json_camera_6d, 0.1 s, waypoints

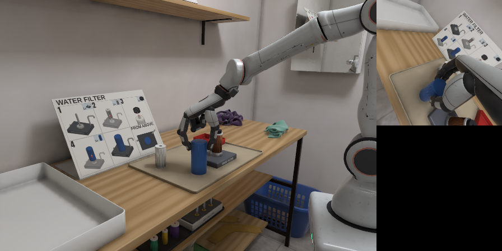R 39 70 975, 1 97 24, -99 -3 17, 50, tips 22 31 176, 34 101 178, 9 102 177, -14 61 80, -31 59 73. Base. Camera 1240, 2 -97 -25
{"arm": {"position": [0.039, 0.070, 0.975], "rotation": [-0.168, 0.241, -0.956, -0.986, -0.033, 0.165], "gripper": 0.050, "thumb": [0.022, 0.031, 0.176], "index": [0.034, 0.101, 0.178], "middle": [0.009, 0.102, 0.177], "ring": [-0.014, 0.061, 0.080], "little": [-0.031, 0.059, 0.073]}, "base": [0.000, 0.000, 0.000]}

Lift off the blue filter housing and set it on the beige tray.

{"arm": {"position": [0.039, 0.071, 0.975], "rotation": [-0.173, 0.240, -0.955, -0.985, -0.037, 0.169], "gripper": 0.035, "thumb": [0.022, 0.032, 0.176], "index": [0.034, 0.100, 0.178], "middle": [0.009, 0.101, 0.177], "ring": [-0.015, 0.062, 0.079], "little": [-0.030, 0.059, 0.073]}, "base": [0.000, 0.000, 0.000]}
